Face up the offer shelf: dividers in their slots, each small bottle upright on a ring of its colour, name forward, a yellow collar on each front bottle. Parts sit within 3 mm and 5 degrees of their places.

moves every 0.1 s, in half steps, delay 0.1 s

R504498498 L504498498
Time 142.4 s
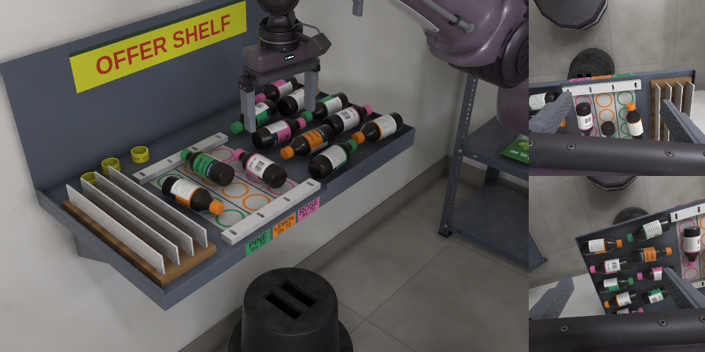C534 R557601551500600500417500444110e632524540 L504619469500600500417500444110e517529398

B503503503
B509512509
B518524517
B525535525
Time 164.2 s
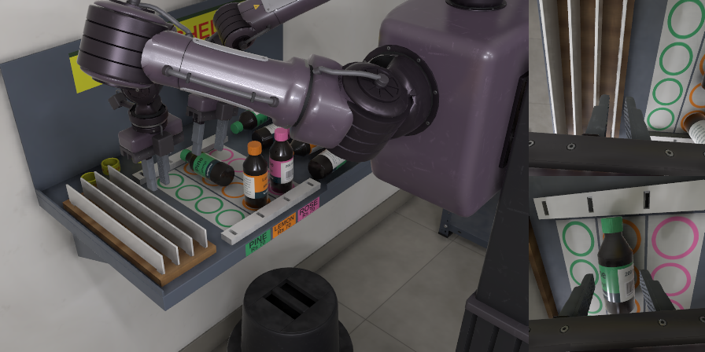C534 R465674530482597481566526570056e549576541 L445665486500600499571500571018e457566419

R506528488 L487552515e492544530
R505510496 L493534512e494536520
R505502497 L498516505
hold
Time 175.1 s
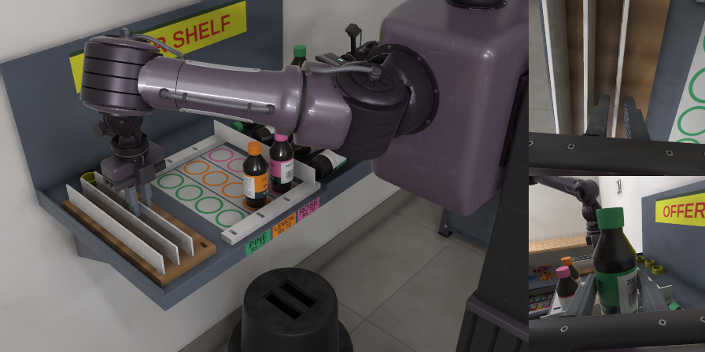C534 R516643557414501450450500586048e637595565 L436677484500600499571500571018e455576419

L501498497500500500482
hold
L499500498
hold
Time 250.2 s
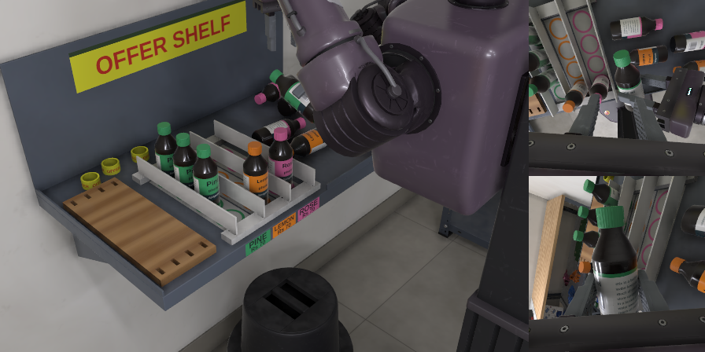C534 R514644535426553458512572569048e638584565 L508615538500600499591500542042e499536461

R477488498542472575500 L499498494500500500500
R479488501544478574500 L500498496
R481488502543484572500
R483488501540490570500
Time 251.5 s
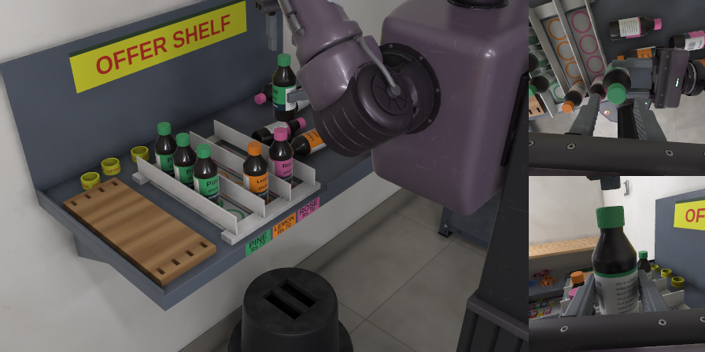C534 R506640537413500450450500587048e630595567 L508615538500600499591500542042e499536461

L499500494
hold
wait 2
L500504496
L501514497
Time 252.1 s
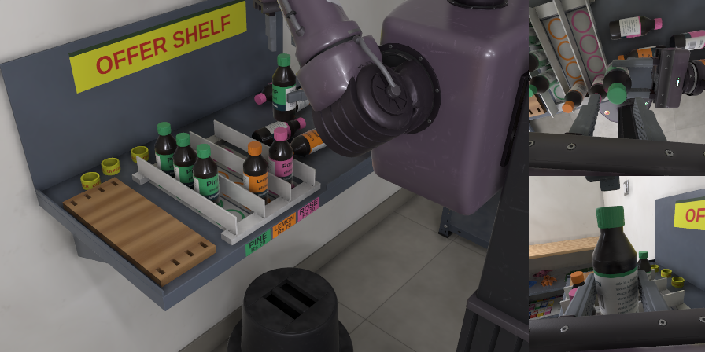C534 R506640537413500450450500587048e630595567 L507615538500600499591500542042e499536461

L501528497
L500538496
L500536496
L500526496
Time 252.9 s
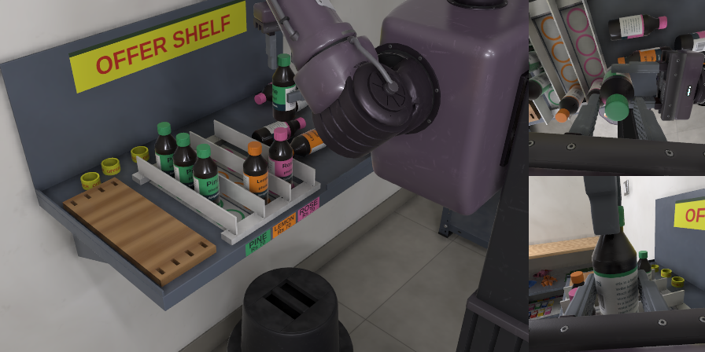C534 R506640537413500450450500587048e630595567 L507625538500600499591500542042e495540463

L500500496
hold
hold
hold
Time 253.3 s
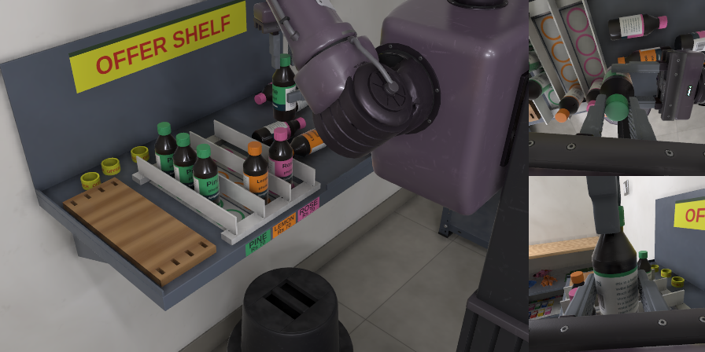C534 R506640537413500450450500587048e630595567 L507625538500600499591500542026e495540463

hold
hold
L500500496501500502490
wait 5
R501496497500500500515
hold
hold
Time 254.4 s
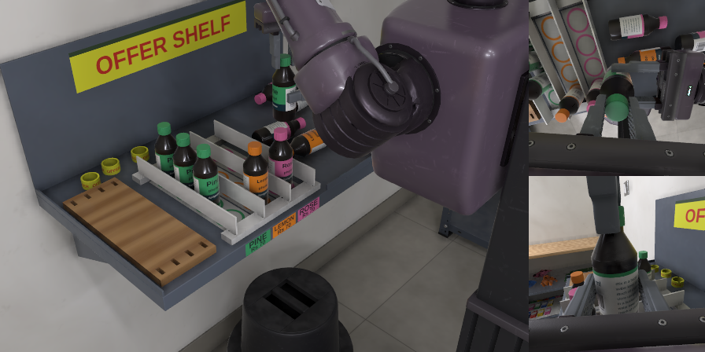C534 R506640537413500450450500587049e630595567 L507625538500600499591500542026e495540463

L498500496500500500500
hold
L501496497
R506500499 L498490492502496499500
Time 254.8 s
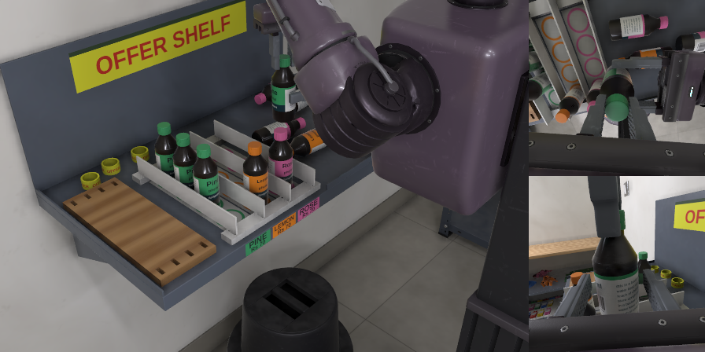C534 R506640537413499450450500587064e630595567 L507625538500600499591500542026e495540463

R515500504 L492478479502488499500
R525500510 L476460454500474500500
R536498516502500499500 L457442423500454500500e474466431
R533498513506500490500 L444446401500438500500e462466407
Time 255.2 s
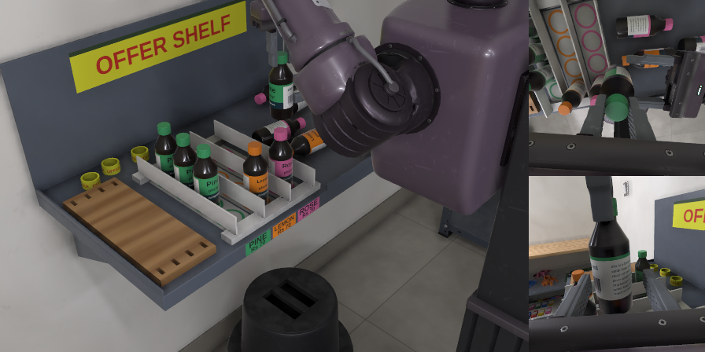C534 R509640539413499450450500587064e633595566 L505621533500600500586500552026e492538458

R516500506516498477500 L438468388500430500500e459476400
R504500505527498463500 L434486385500428500500e456490399
R503500505536498450500 L432496386500428500500e463498398
R506502508541498443494 L438498392498428501500e474500404
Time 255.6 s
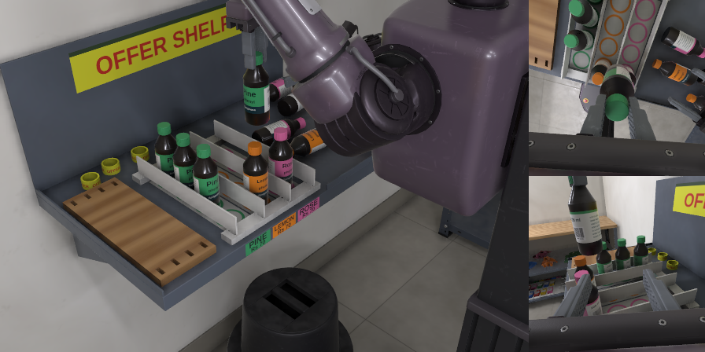C534 R513640541415519451449499586064e641589564 L491614510500600500549500587026e482533434

R511508510542496440500 L447498403498428501500e477510415
R515524513540496441500 L461508428500428500500e476520441
R516548515540494441500e405444523 L478526459500428500500e476524474
R514566515540494439500e377442521 L490550485499428498500e475528503
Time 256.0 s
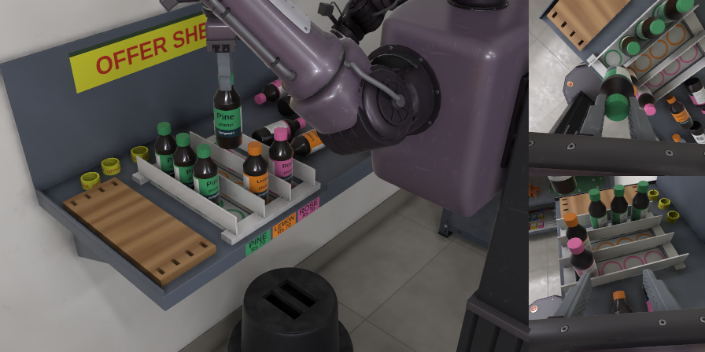C534 R515642544435567462446495584063e635577565 L480614490500600500496500600026e476535415

R515572517539494437500 L496576497500428500500
R517570516538494440500 L501592497500430500500
R517564512537494443500 L503596496500432500500
R517548507529496455500 L503594496500446500500
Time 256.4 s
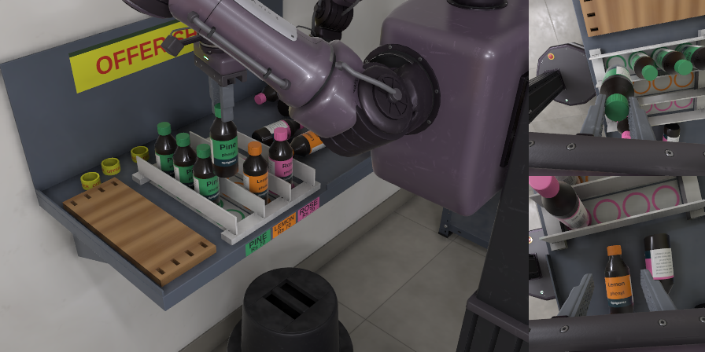C534 R518658548475596485440497580058e606565567 L478631489500600500444500583026e469543416

R511528504518496472500 L503590496500466500500e478538528
R508514503508498485500 L505570497500482500500e485528525
L506542499e491518518
L504518500
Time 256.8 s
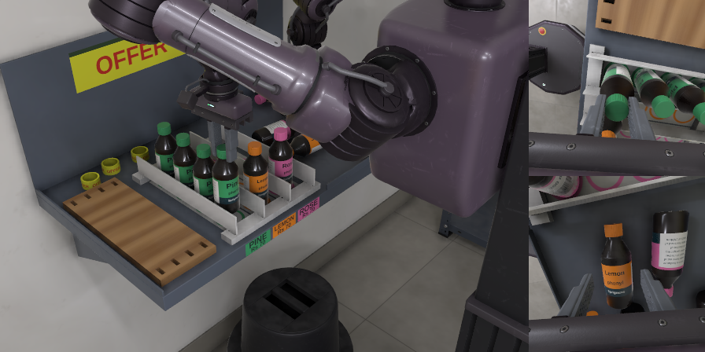C534 R520665550500600500437500578058e587562563 L478650488500600499422501563026e463552421

hold
hold
L502496499
hold
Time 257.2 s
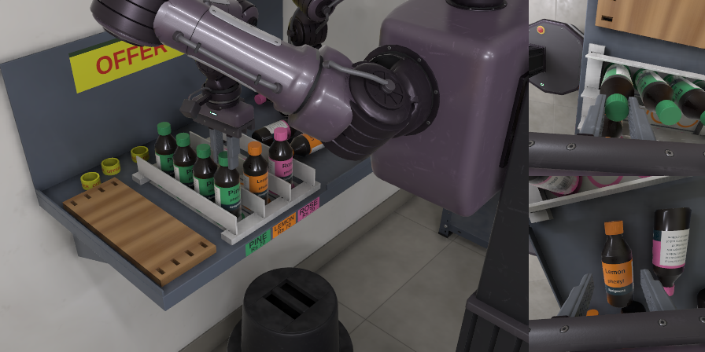C534 R520665550500600500437500578058e586562563 L478653488500600499422501563026e463553422

hold
hold
R504498498 L505496502
hold
hold
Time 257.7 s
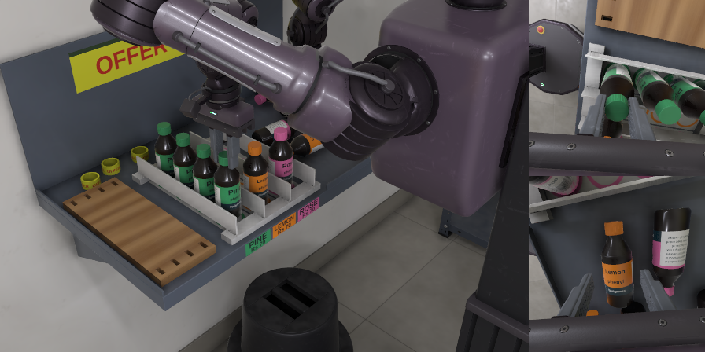C534 R520665550500600500437500578058e586562563 L479653489500600499422500563026e463553422

hold
R504508500 L502500499
R505520502 L502504499
R509538505 L502508499
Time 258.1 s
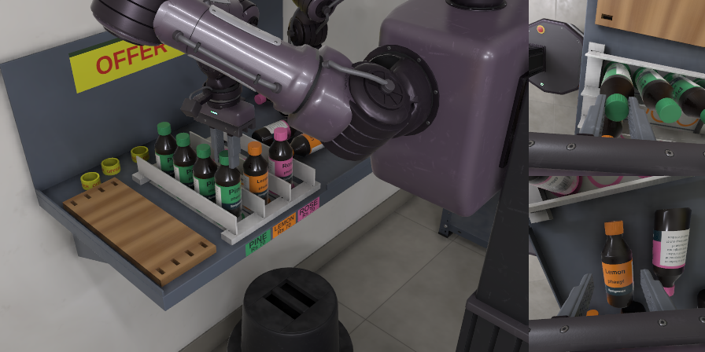C534 R521666550500600500437500578058e586563563 L479653489500600499422501563026e463553423

R512552507 L502512499
R515558508e489526505 L502508499
R513554509 L504502498
R509534505
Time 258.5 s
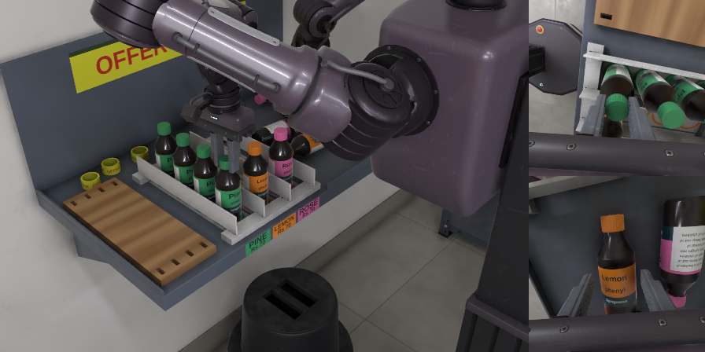C534 R523677552500600499437501578058e585568564 L479656489500600499422501563026e462554423

R507516501500498500486e501524506 L504500498500500500516
R504506500e500516504 L502500499
hold
hold
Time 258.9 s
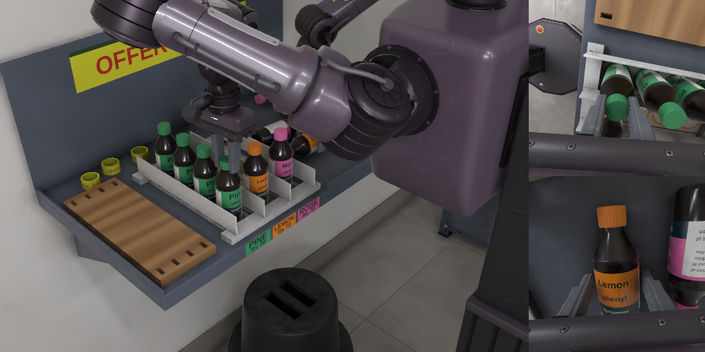C534 R524682553500600499437501577058e585572565 L479656489500600499422501563026e462554424

hold
R502500499500500500492
hold
hold
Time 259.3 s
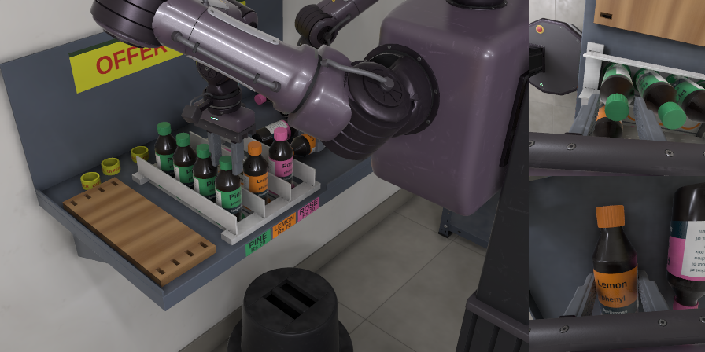C534 R524682553500600499437501577048e585572565 L479656489500600499422501563042e462554424

R502500499501500502504
hold
hold
R501486497500500500500 L502488499
R497472495 L502474499
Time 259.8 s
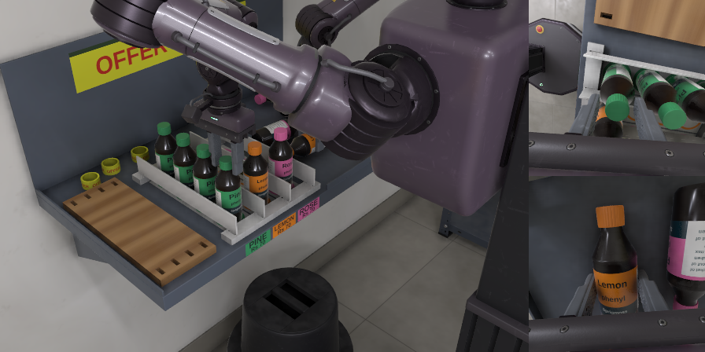C534 R524682553500600500437500577047e585572565 L479656489500600499422501563042e462554424

R490460489496502506500 L504444498502496499500
R484452481490502516500 L503414496500490500500
R479450475479504534500 L503398496500480500500e523460478
R475448474469506552500 L504394500500470500500e530456484
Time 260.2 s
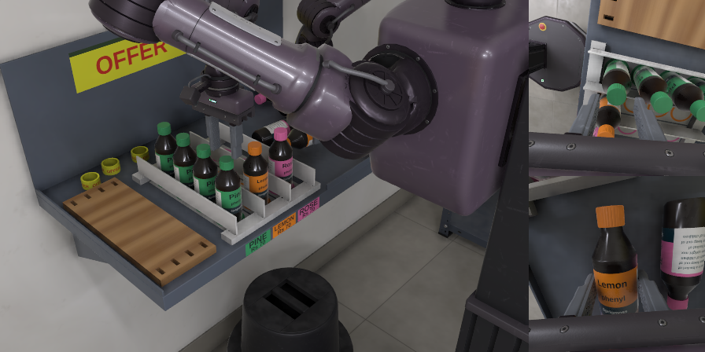C534 R521675550495600496437499578048e590569566 L479644489500600500420500560042e464550420

R472446474461508563500 L510394511498464501500e540446496
R470442474458508565500 L519400526498462501500e552438515
R470440474456506565500 L535424554500460500500e552444548
R470438474456506565500 L547452580500460500500e542466580
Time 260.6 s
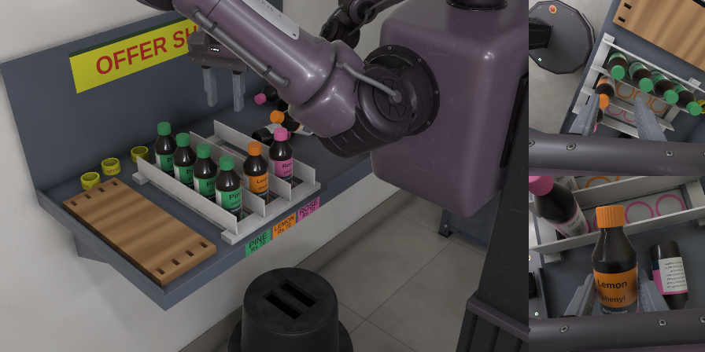C534 R515663545453584472443495582048e618577569 L481621492500600500407500537042e473538417

R471436476456506565500 L554478594500462500500e535488601
R474434479454504566500 L561494600500462500500e542494606
R479434479455502564500 L561500600500462500500e554496603
R484440481460502557500 L560500598502462499500e554506600
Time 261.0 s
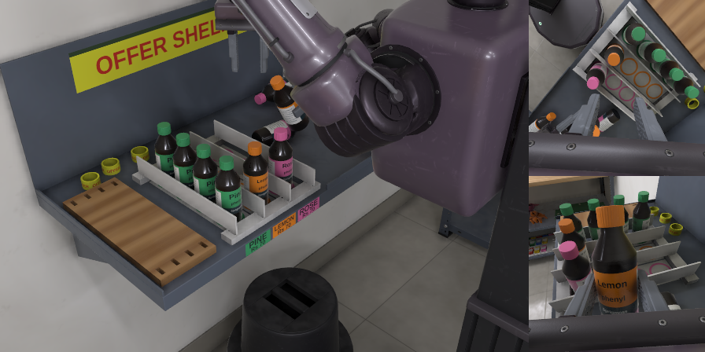C534 R509649540420538453448497586048e634589566 L492615512500600499400500508042e483533437

R490458485472502540500 L557500592502464499500e553518597
R495476489484502523500 L551500584502466499500e556524589
R497488493 L536500558502476499500
R499494494499500503500 L520500528503488501500
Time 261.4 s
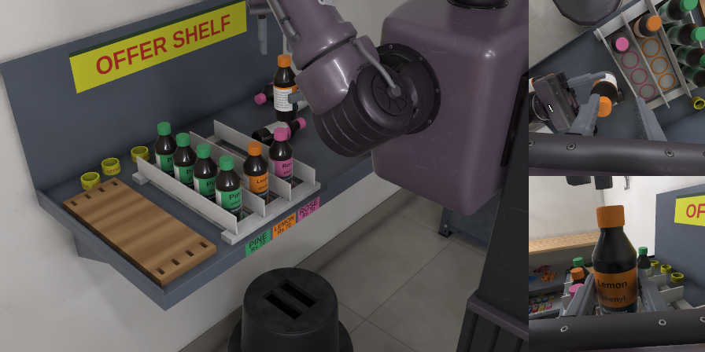C534 R506640537413502450450500587048e633597566 L505615534500600499402500480042e495536458

R499496494 L508498507503494501500
hold
hold
hold
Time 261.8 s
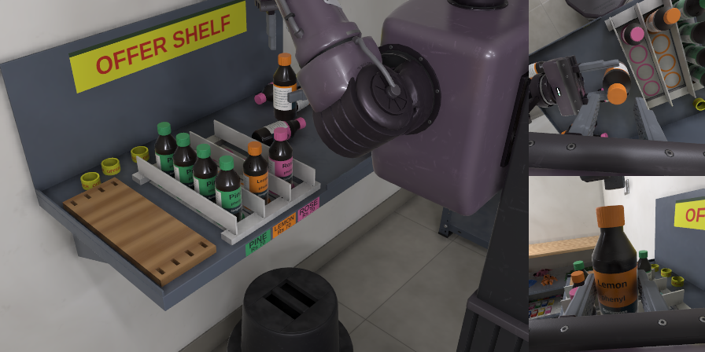C534 R506640537413500450450500587048e633597566 L508615538500600500404500473042e498537461

hold
hold
hold
R499496494 L497498493
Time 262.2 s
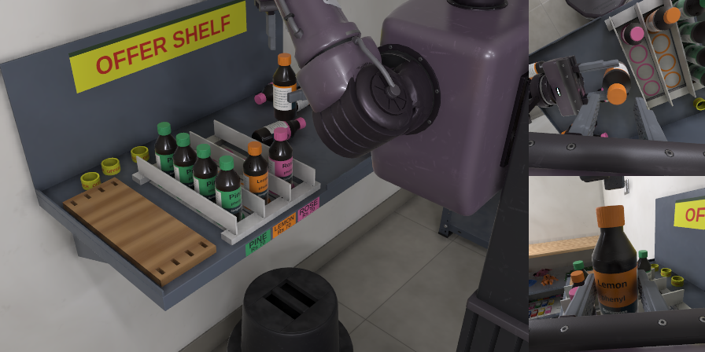C534 R506640537413500450450500587048e633597566 L508615538500600500404500474042e498537461

hold
hold
hold
L501500497
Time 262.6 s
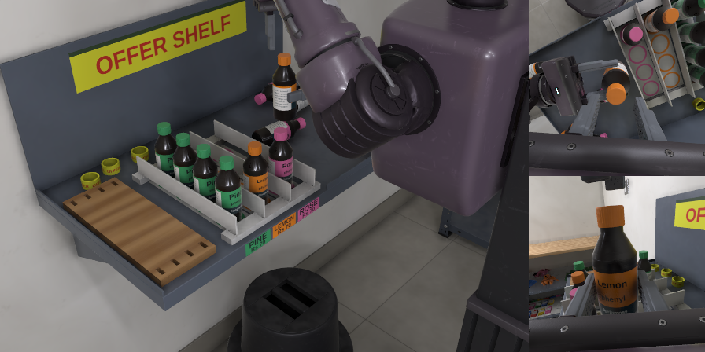C534 R506640537413500450450500587048e633597566 L507615538500600500404500474042e498537461

L501504497
L502508495
L502520495
L502534495
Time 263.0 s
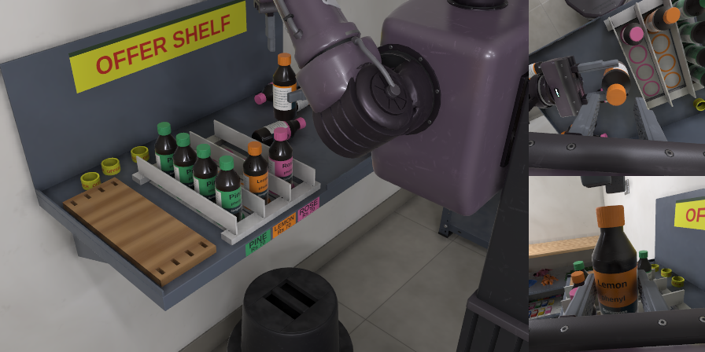C534 R506640537413500450450500587048e633597566 L508616538500600500404500474042e498537461

L500538496
L500532496
L500520496500500500478
hold
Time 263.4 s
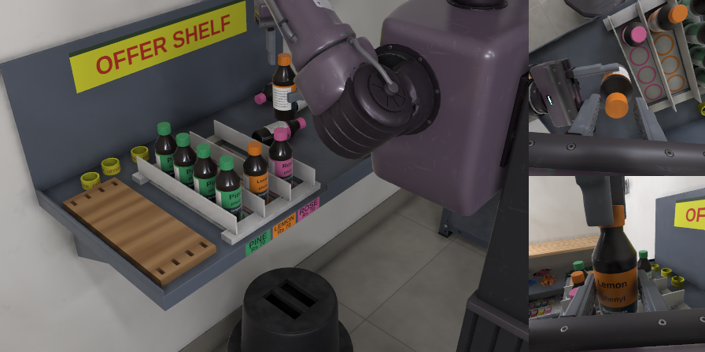C534 R506640537413500450450500587048e633597566 L508624538500600500404500474042e494541463

L500500496
hold
hold
hold
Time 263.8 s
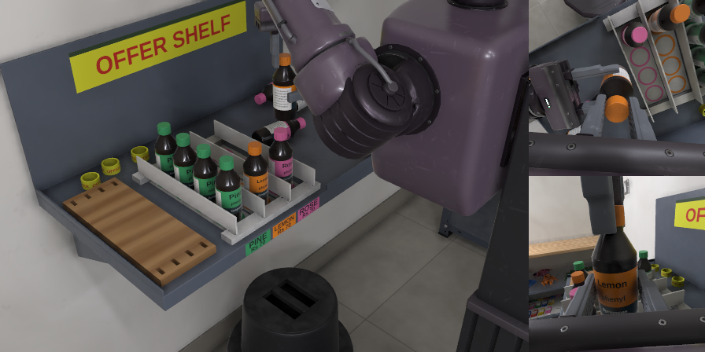C534 R506640537413500450450500587048e633597566 L508625538500600500404500474027e494541463

hold
hold
R501498497500500500516 L501498497500500500490
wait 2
L500500496
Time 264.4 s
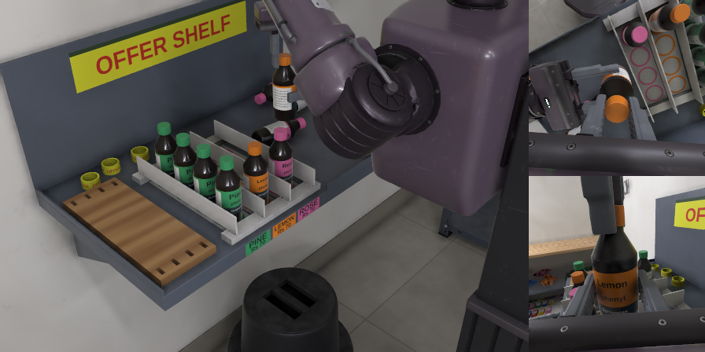C534 R506640537413500450450500587049e633597566 L508625538500600499404500474026e494542463

hold
hold
R507498501 L494496496500504500500
R521498508 L482496495500508500500
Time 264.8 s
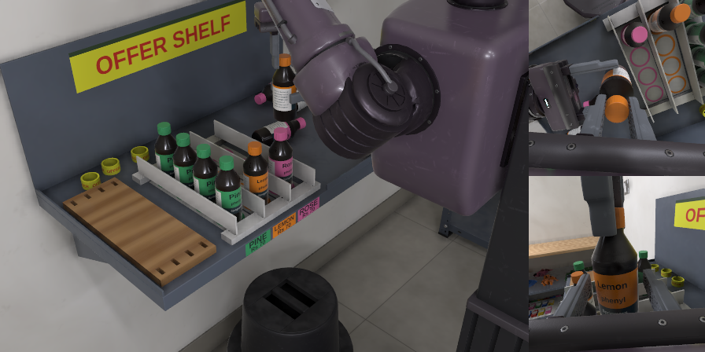C534 R506640537413500450450500587064e633597566 L508625538500600499404500474026e494542463

R545500521 L457496494500520500500
R570500535 L422496495502536499500e495492489
R577502541506498490500 L395496494502546499500
R566506533515496475500 L384498493500552500500
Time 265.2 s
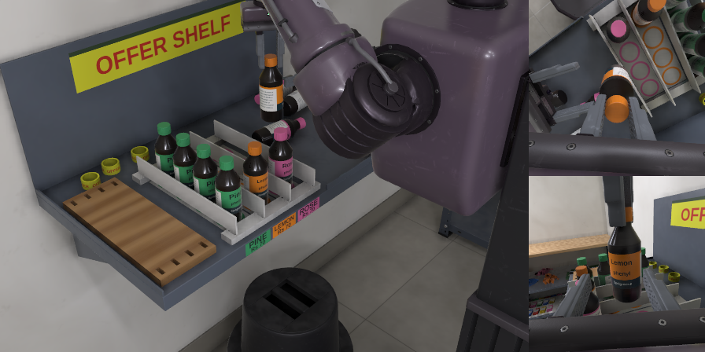C534 R516640542413500450450500587064e641595563 L498625538500600499401500490026e493540461

R556510524522492463500 L384498493501554502500
R551512522527490454500 L388496493501550502500e488522512
R551512522530490446494 L399502493501548502500e479538521
R556514524533490440500 L413522495500552500500e478546524
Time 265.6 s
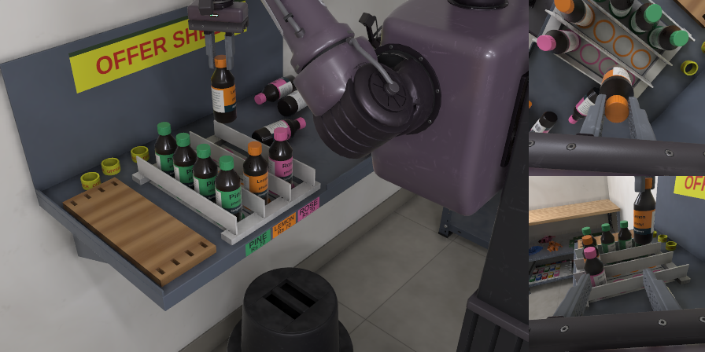C534 R529642549420529448446501584064e653590556 L472625537500600499404500529026e490542461

R561514526537490438500 L433544494500554500500e475552523
R563514530539490437500 L466570494501552502500e468556517
R566518531538490435500 L491588495501546502500e468558511
R566534533536490436500 L502592495500532500500e470560512
